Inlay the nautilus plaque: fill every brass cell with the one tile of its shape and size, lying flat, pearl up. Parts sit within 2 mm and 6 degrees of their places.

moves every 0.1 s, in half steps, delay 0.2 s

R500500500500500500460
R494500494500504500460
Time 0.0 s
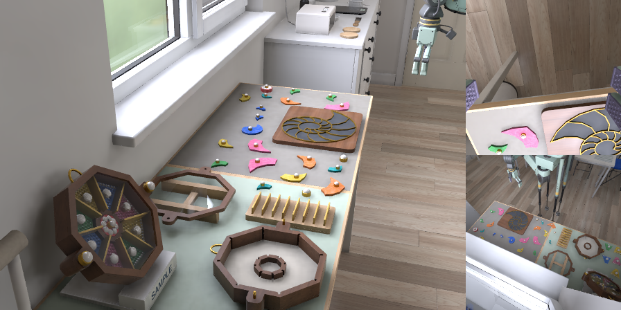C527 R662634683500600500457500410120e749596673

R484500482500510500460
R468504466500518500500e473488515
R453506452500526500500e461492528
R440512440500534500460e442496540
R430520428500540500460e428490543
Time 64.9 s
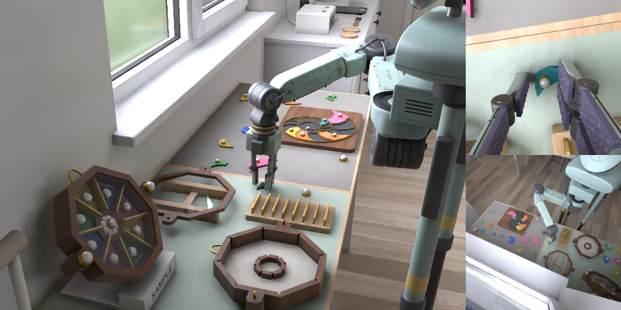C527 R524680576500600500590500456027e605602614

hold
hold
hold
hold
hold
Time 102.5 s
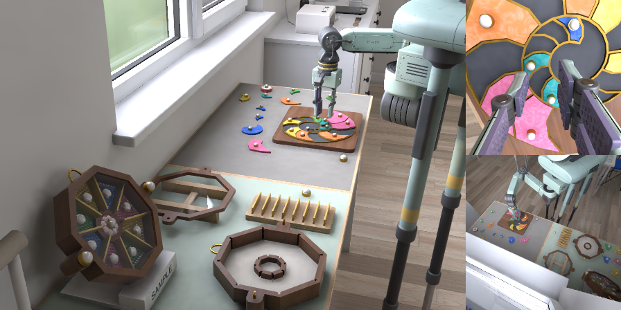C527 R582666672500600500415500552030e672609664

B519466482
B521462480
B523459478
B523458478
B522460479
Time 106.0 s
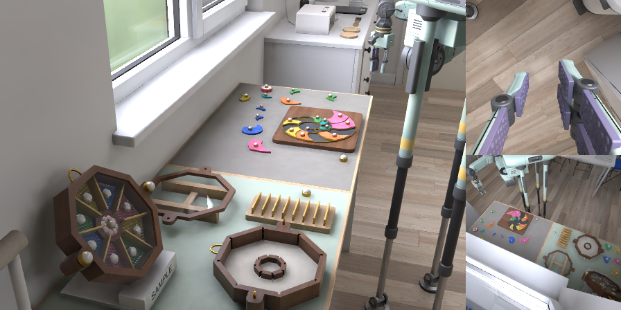C527 R655666789500600500437500577030e738609753

R431498462500506500500
R410498451500510500500
R398500445500512500500
R392500441500512500500
R388500442501512502500
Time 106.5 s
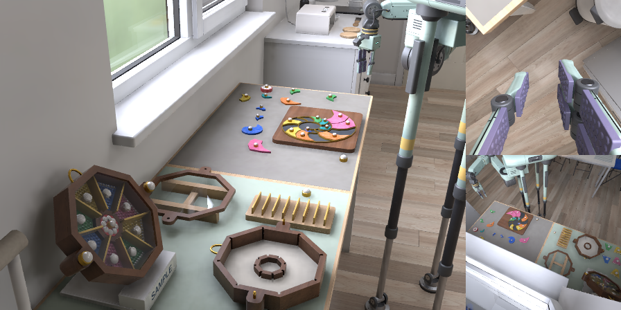C527 R635665778501600500442500582030e724603766

R391500443499510503500e393488558
R393500442499510503500e385510559
R390500439499512503500e376508551
R393500442500512500500e373492535
R393500442500512500500e368488522
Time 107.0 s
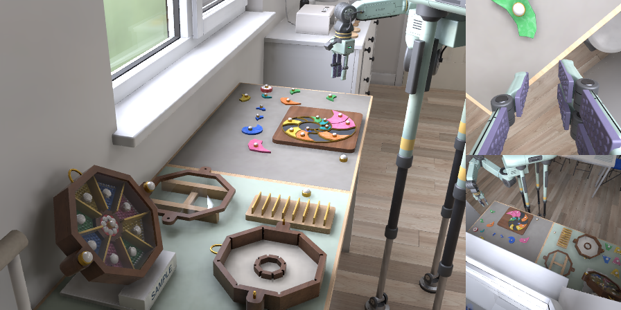C527 R605665763501600500451500587030e693600782

R390500441501512502500e368516520
R390500441499512503500e369524511
R392502445499510503500e375510497
R391502443501510502500e376496482
R388500442501512502500e377496471
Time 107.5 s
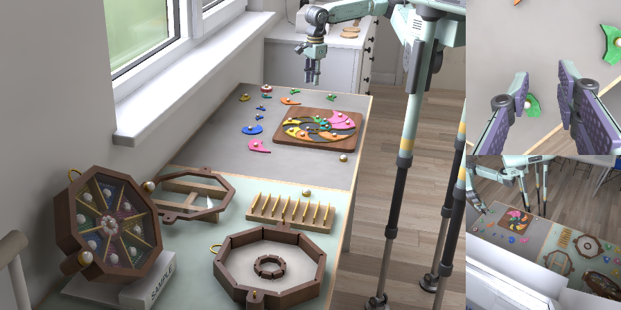C527 R573666746501600500462501592030e658601786

R391500443501512502500
R388502442501512502500
R393510442501510502500
R396518446501510502500
R412526455501510502500
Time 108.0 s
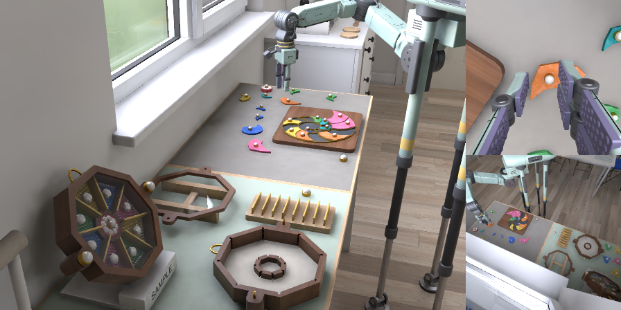C527 R547666731502600500471500596030e625601775

R429532464499508503500
R458534480
R479530492501502502500
R491518499
hold
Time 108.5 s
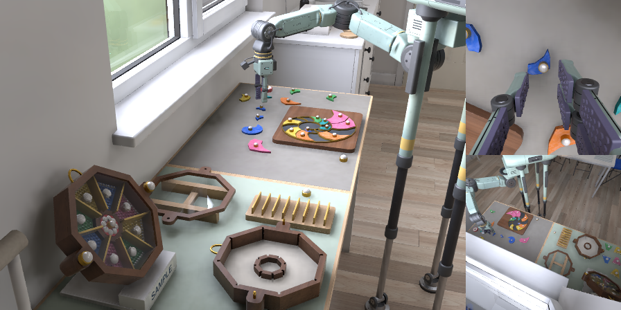C527 R531674723501600500476500597030e610607766

hold
hold
R501510502
R501518502
R502522499
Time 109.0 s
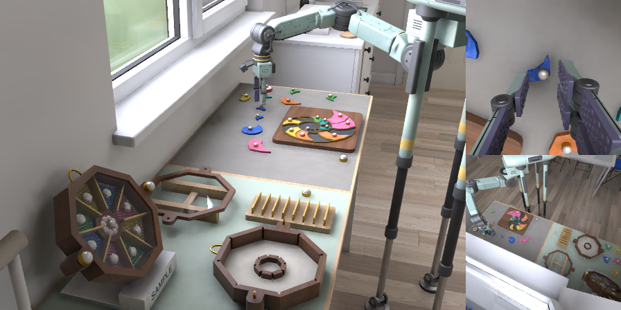C527 R531676723501600500476500597030e610607766

R502518499
R500512500
R500506500
hold
R500502500
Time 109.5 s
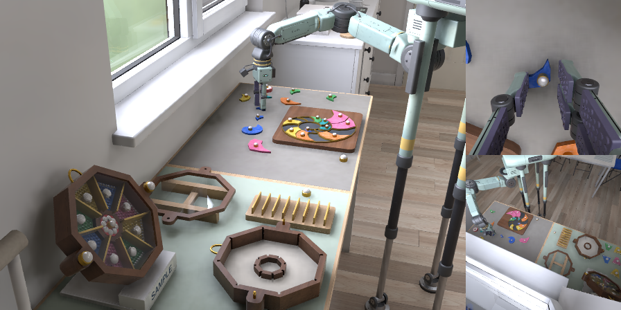C527 R531680723501600500476500597030e609609766

R500500500501500502470
R500500500
hold
hold
hold
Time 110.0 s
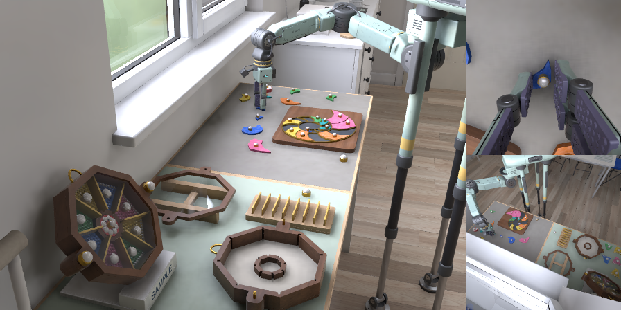C527 R531680723500600500476500597014e610609766

hold
hold
hold
hold
hold
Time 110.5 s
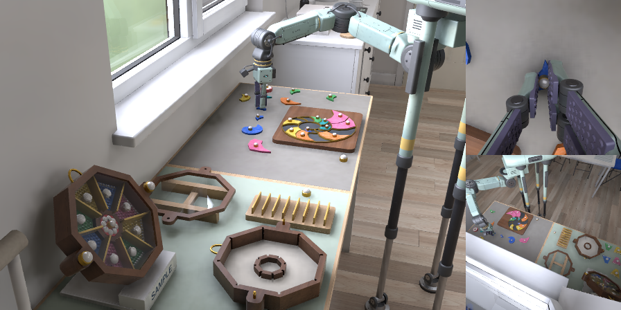C527 R531680723500600500476500597009e610609766

R500484500
R500466500500498500500
R503446497500494500500
R507438489499486498500
R520446470499464498500
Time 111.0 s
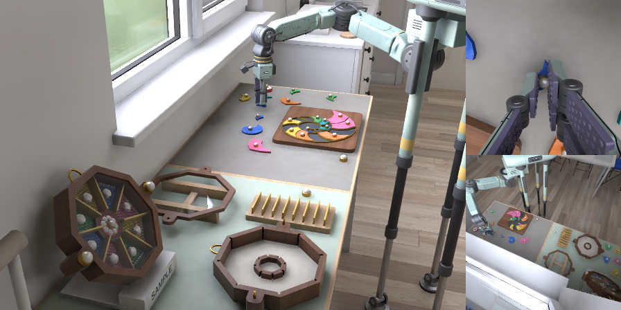C527 R531672723500600500473500596009e610606766

R532464450500442500500
R538480443500432500500
R540486441499428498500
R540492441499428498500
R538496443500430500500
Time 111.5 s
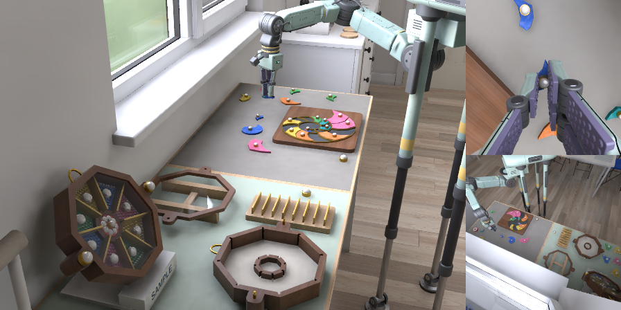C527 R540664709500600501426500568009e611603765

R540498441498428501500
R540498441497428499500
R538500443499430498500
R538500443499430498500
R538500443499432498500
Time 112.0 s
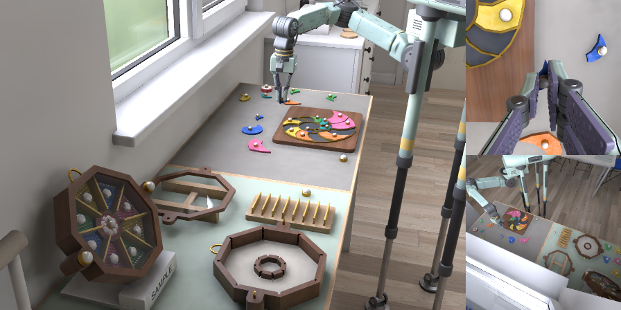C527 R550663695500600500401500514009e608604764

R538500441500430500500
R538500441500430500500
R540502441500428500500
R540504443499428498500
R540506443499430498500
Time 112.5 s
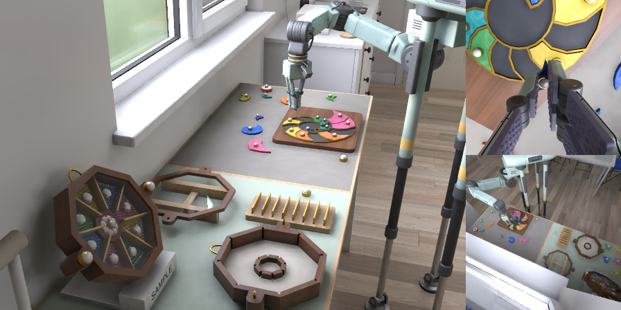C527 R561663678500600500416500445009e603607759

R538510443500430500500
R538514443500432500500
R533516451499442498500
R527520460497452499500
R518522471498466501500
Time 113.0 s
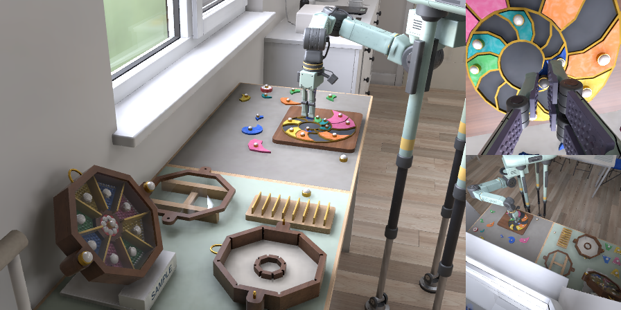C527 R570667664500600501462501408009e595611751

R511522482500478500500
R506512492500490500500
hold
hold
hold
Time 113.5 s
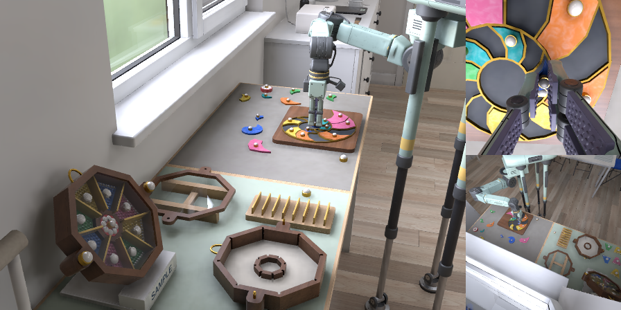C527 R573670660500600500475500403009e593613748

R498506501
R498514501
R498518501
R501516502
R502512499
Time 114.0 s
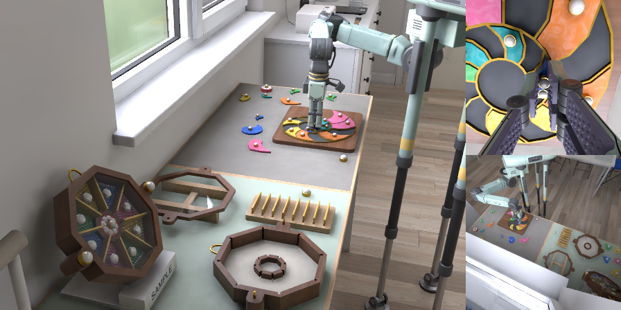C527 R572673660500600500475500403009e593614748

R500512500
R500512500
R500512500
hold
hold
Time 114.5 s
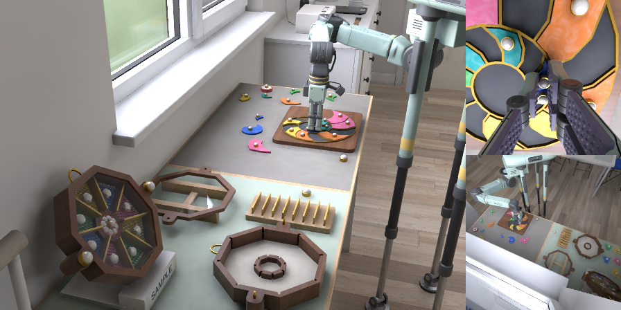C527 R573674660499600500475500403009e593615749

R500504500
R500496500
R500490500
R500488500
hold
hold
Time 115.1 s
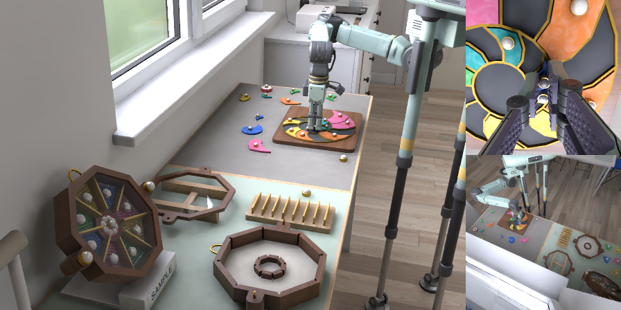C527 R573673660500600500475500403009e593615748

hold
R500504500
R500508500
R500510500
R500510500
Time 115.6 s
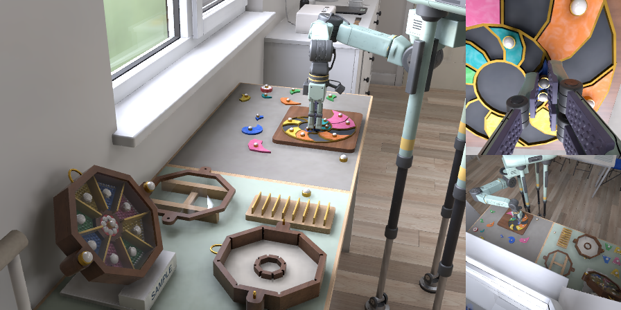C527 R573674660500600500475500403009e593615748

R500510500
R500512500
R500512500
hold
hold
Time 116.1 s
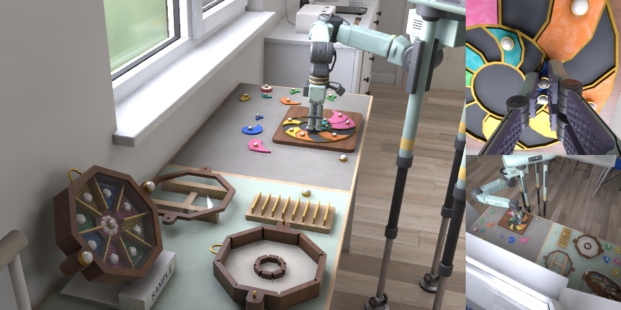C527 R573674660499600500475500403009e593615748

R500504500
R500496500
R500490500
R500488500
hold
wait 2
